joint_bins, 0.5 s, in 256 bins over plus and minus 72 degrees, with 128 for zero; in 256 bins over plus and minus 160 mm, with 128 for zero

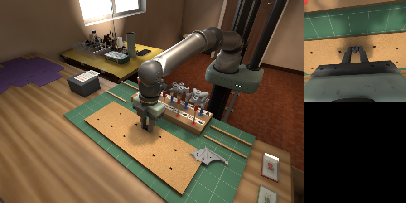R joints 6 68 -12 32 12 75 -8, 779 -114 38, 9 -1 -100, 8 100 0, 24. Torso joints 448. Base. Camera 1122 138 491, -66 -44 -61, -56 83 0

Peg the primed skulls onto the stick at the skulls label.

128 127 128 125 128 131 128 43 128 128 128 128
